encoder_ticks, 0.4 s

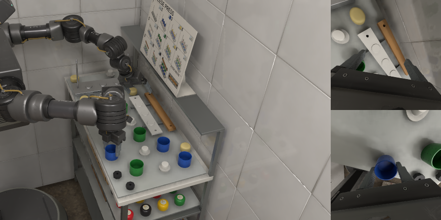R joints 107 47 -121 124 -69 0 -42, 428 -320 50, 0 0 -100, 43 -90 0, 57. L joints 98 -12 -99 55 -73 -14 20, 675 -62 131, 49 -1 -87, 59 -73 35, 110. Torso joints 718. Base. Camera -50 -1458 1219, 43 67 -60, 88 -47 9
3267,2584,676,3462,1265,2048,1575,57,3162,1909,917,2679,1213,1884,2281,110,718,0,0,2048

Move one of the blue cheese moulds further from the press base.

3264,2583,675,3460,1266,2046,1574,68,3162,1909,917,2678,1214,1885,2280,110,718,0,0,2048
